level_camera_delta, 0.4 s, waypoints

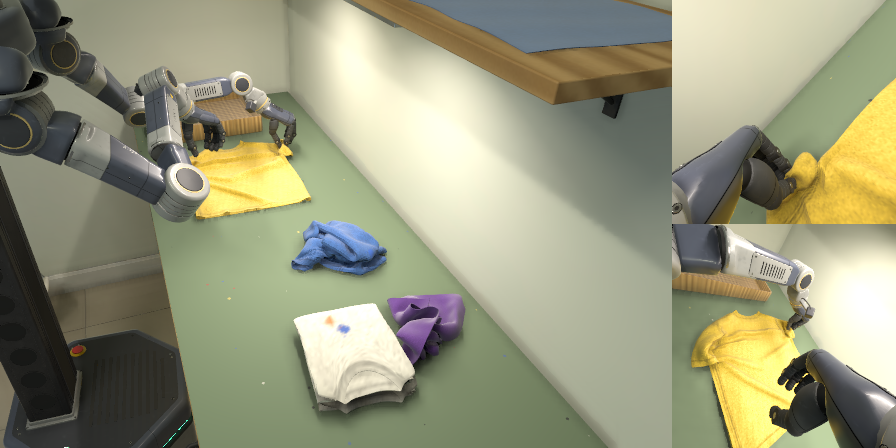R -341 624 1273, 0 100 1, 54 -1 84, 30, tips 15 24 124, 21 69 125, 4 69 125, -13 70 122, -27 72 109. L -149 748 1560, 7 100 1, -99 7 -12, 0, tips 15 -30 124, 20 -46 124, 3 -45 124, -12 -47 122, -28 -49 109. Base. Camera 1563, 1 56 83, 100 -1 0

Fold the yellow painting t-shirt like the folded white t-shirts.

R574478457499517500499t500500500i500501500m500501500r500500500l499500500 L500500500t502479493i500511495m501504497r500500500l500500500 B500500500
